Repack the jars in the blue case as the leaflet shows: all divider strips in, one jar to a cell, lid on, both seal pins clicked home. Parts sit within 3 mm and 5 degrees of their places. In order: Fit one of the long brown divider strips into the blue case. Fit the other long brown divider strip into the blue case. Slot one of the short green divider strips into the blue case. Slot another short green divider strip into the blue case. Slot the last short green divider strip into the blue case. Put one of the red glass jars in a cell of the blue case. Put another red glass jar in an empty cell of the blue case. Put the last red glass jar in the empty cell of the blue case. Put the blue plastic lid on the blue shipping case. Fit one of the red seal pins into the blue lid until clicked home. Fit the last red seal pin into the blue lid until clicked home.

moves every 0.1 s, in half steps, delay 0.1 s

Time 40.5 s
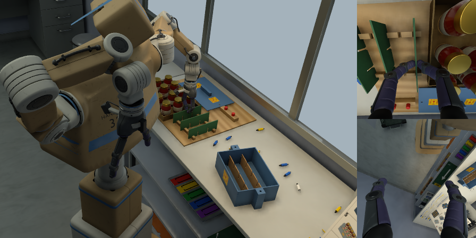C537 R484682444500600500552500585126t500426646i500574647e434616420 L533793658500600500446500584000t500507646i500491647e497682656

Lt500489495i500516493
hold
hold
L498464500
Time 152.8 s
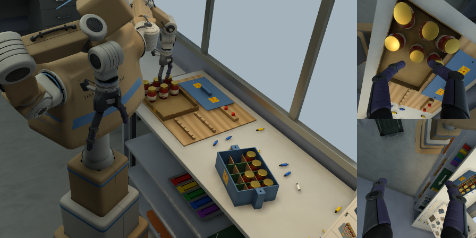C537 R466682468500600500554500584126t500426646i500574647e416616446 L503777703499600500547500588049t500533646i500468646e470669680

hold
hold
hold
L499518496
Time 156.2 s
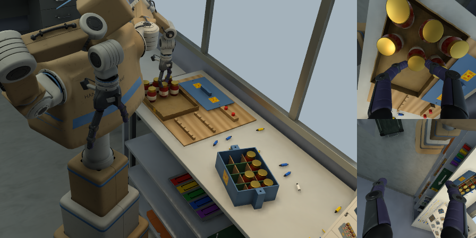C537 R466682469500600500554500584126t500426646i500574647e416616446 L503782704500600500547500588034t500525646i500475646e472674680

L512398476e476436490
L528418449e488452491
L544446424
L553474410
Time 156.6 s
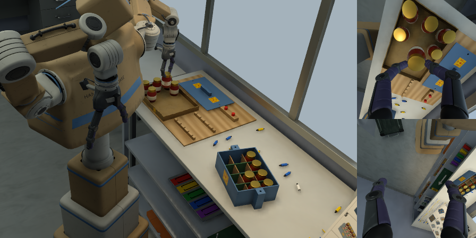C537 R465682469500600500554500584126t500426646i500574647e416616446 L507764696500600501547499588034t500525646i500475646e468661678

L559488403
L559496403
L557496402e554518508
L555496404498502500500
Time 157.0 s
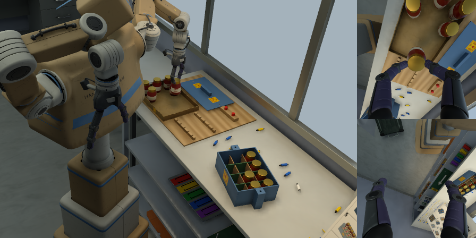C537 R466682469500600500554500584126t500426646i500574647e416616446 L521763674499600501547500588034t500525646i500475646e478661679

L557496404
L555498404
L555498402
L555496402
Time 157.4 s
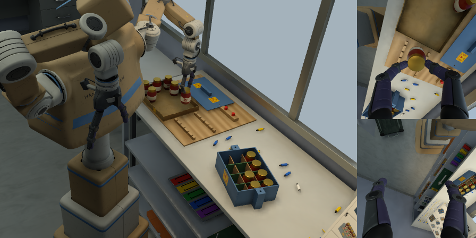C537 R466682469500600500554500584126t500426646i500574647e416616446 L533763654500600500548500588034t500525646i500475646e495665679

L555496404e598532475
L555496404e601538463
L557496402498502498500
L557496404
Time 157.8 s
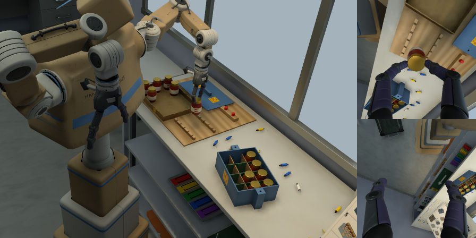C537 R466682469500600500554500584126t500426646i500574647e416616446 L544763636500600500548500588034t500525646i500475646e511670674

L554496406
L555496404
L553496403
L553496403500502500500e579512413
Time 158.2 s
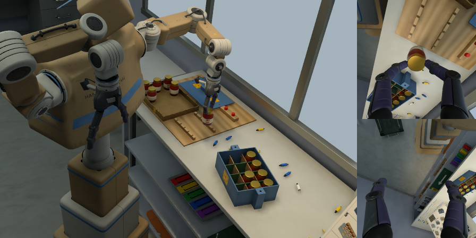C537 R466682469500600500554500584126t500426646i500574647e416616446 L558763614500600500548500588034t500525646i500475646e535678658

L555496404e572496408
L557494402e565482402
L555494404e556476398
Re504500499 L554494406e547472392
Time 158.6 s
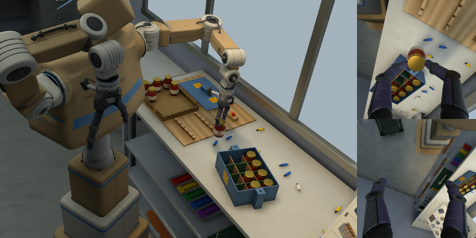C537 R466682469500600500554500584126t500426646i500574647e416616446 L568763596499600500549501587034t500525646i500475646e546676643

Re504502499 L554494408e538472388
L556494406e528480385
L554494406
L551496409500502498500
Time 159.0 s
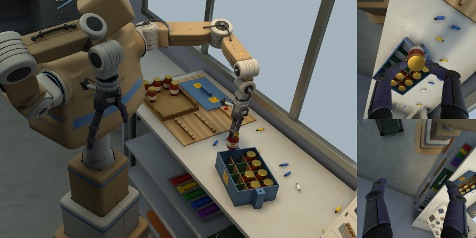C537 R466682469500600500554500584126t500426646i500574647e416616445 L581763577499600500549501587034t500525646i500475646e554671620

L548496415
L535496436
L520496457498500498500
L506496481
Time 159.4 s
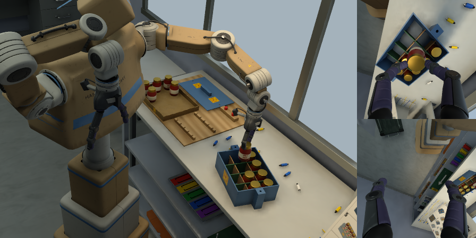C537 R466682469500600500554500584126t500426646i500574647e416615445 L591763560499600500550500587034t500525646i500475646e554673594

hold
L497498503
L497498503500500498500
hold
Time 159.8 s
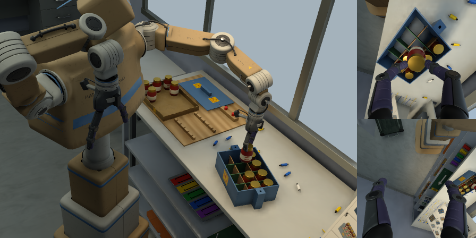C537 R466682469500600500554500584126t500426646i500574647e416615445 L591763559500600500550500587034t500525646i500475646e553673593

L496496501
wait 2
L495496503
L493496505
L493496505
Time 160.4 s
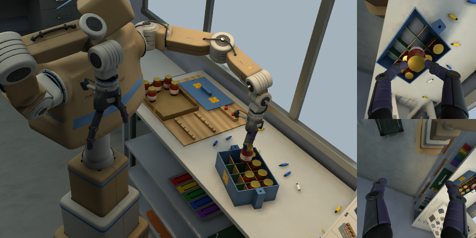C537 R466682469500600500554500584126t500426646i500574647e416615445 L591763559500600500550500587034t500525646i500475646e554673594

hold
hold
L498526502500500502500
L498554500
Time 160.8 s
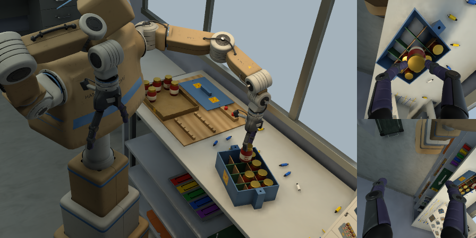C537 R466682469500600500554500584126t500426646i500574647e416615445 L591763560500600500550500587034t500525646i500475646e554673594

L498564502
L498560502
L498560502
L496564501
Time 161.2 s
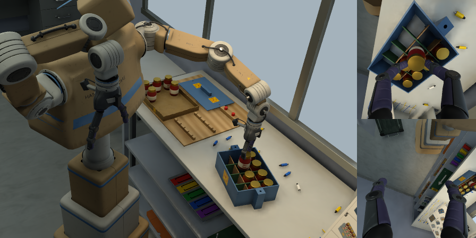C537 R466682469500600500554500584126t500426646i500574647e416615445 L591775560499600500550501587034t500525646i500475646e552682589

L496554499e477550464
L496538499e480540471
L496518501e487524483
Le494510492
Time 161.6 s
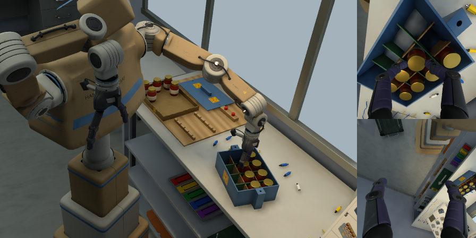C537 R466682469500600500554500584126t500426646i500574647e416616446 L591788559499600500550501587034t500525646i500475646e548692583

hold
hold
hold
hold
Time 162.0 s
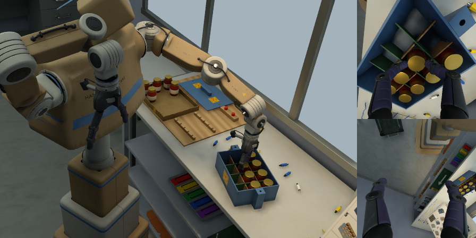C537 R466682469500600500554500584126t500426646i500574647e416616446 L592788559499600500550500587034t500525646i500475646e548693582

L494498501
L493502503t500487497i500519494
Lt500496499i500507498
Lt500501500i500499500
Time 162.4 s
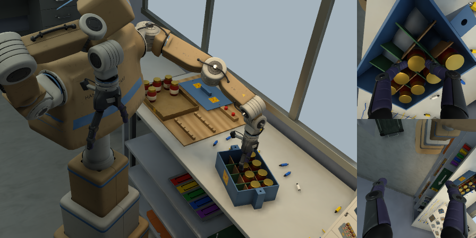C537 R466682469500600500554500584126t500426646i500574647e416616446 L591789559500600500550500587035t500526646i500474646e547693582

Lt500503500i500497500
L495498503t500503500i500497500
hold
hold
Lt500501500i500499500
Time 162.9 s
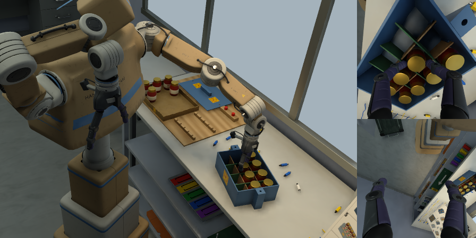C537 R466682469500600500554500584126t500426646i500574647e416616446 L592789559499600500550500587041t500529646i500471646e547694582

L495490505t500501500
L492462508i500499500
L488434518t500503500i500497500
L472436549500500502500t500503500i500497500
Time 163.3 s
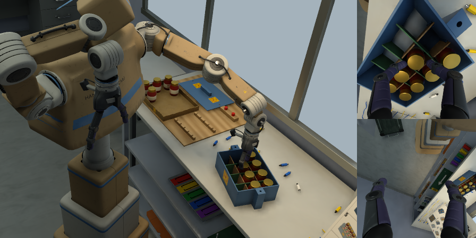C537 R466682469500600500554500584126t500426646i500574647e416616446 L591785560500600500550500587043t500530646i500471646e549691584

L457456582
L448476603
L445490605e497482620
L444498604e485490613
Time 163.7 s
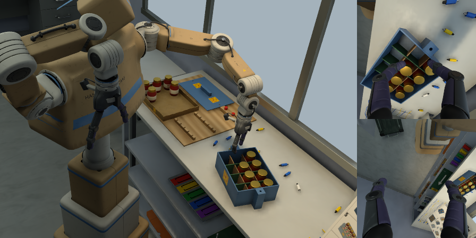C537 R466682469500600500554500584126t500426646i500574647e416616446 L582777579500600500550500587048t500532646i500468646e554681617

L446498603e476496607
L446498605
L446496605500498500500
L448496603
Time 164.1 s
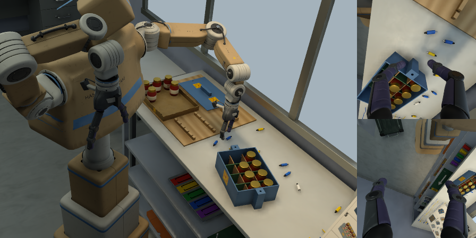C537 R466682469500600500554500584126t500426646i500574647e416616446 L571777601500600499549500587048t500533646i500468646e547680640

L448498603
L448498601502500502500
L448496601
L448496601
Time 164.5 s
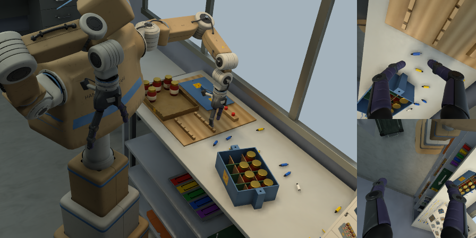C537 R466682469500600500554500584126t500426646i500574647e416616446 L562777619500600500549500587048t500533646i500468646e538679654

L446498603500498500500
L448498601
L448498601
L449496599e422486544
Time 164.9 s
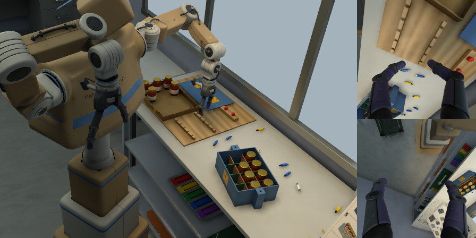C537 R466682469500600500554500584126t500426646i500574647e416616446 L550777643500600499548501588048t500533646i500468646e518675671

L448496603e419486539
L448496601e423488532
L448496603502498500500
L446498603
